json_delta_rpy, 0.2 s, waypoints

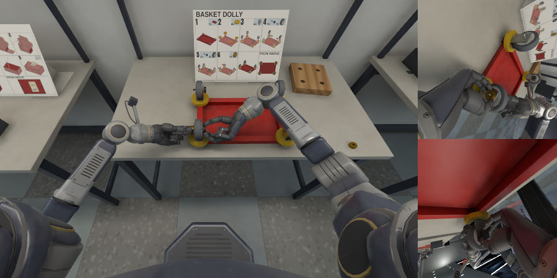R 475 7 87, -2 100 0, -62 -1 -78, 18, tips 17 30 124, 24 63 125, 5 63 125, -10 43 56, -22 42 51. L 472 70 86, 3 -100 0, -52 -2 86, 22, tips 13 -28 124, 24 -66 125, 6 -65 125, -10 -42 56, -22 -42 51. Base. Head 0 57. Camera 103 0 598, 54 0 -84, 0 -100 0

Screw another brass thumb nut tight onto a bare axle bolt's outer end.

{"right": {"position": {"x": -0.4, "y": 0.7, "z": -1.2}, "rotation": {"roll": 0.5, "pitch": -24.3, "yaw": -0.1}, "grip": 0.03, "thumb": {"thumb_x": 0.9, "thumb_y": 16.9, "thumb_z": -5.3}, "index": {"index_x": -1.9, "index_y": -9.7, "index_z": -2.9}, "middle": {"middle_x": 0.0, "middle_y": -7.5, "middle_z": -2.9}, "ring": {"ring_x": -0.1, "ring_y": 0.2, "ring_z": -0.3}, "little": {"little_x": 0.4, "little_y": 0.0, "little_z": 0.0}}, "left": {"position": {"x": 0.0, "y": 0.2, "z": -0.6}, "rotation": {"roll": -1.2, "pitch": 24.7, "yaw": -0.2}, "grip": 0.26, "thumb": {"thumb_x": 0.9, "thumb_y": -0.4, "thumb_z": -0.2}, "index": {"index_x": -0.1, "index_y": -2.1, "index_z": 0.0}, "middle": {"middle_x": 0.0, "middle_y": -0.8, "middle_z": -0.1}, "ring": {"ring_x": -0.1, "ring_y": -0.2, "ring_z": -0.2}, "little": {"little_x": 0.3, "little_y": 0.0, "little_z": -0.1}}}
